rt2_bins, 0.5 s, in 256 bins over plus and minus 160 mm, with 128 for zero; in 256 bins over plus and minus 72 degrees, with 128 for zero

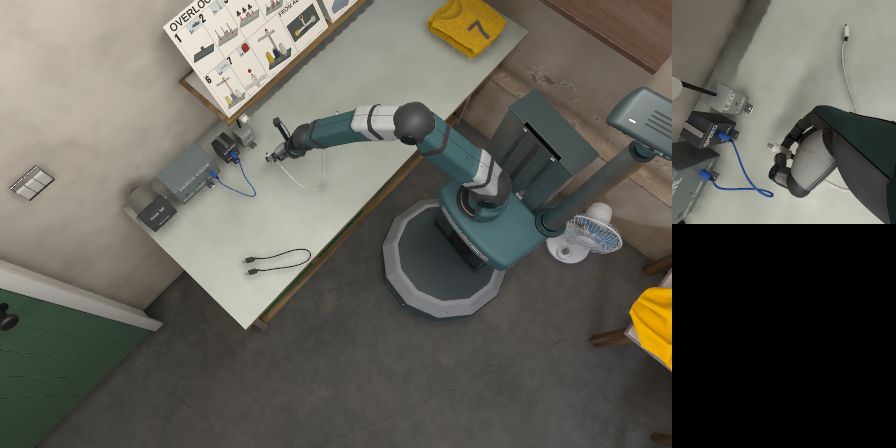R 485 -511 117, 79 -27 -55, -60 -22 -77, 2, tips 19 34 106, 19 56 108, 6 45 62. Base. Camera 689 190 1583, -16 -26 -95, -81 58 -2

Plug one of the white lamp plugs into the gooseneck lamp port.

0 129 62 82 141 138 121 255 128 132 126 129 125 126 128 128 128 128 128 128
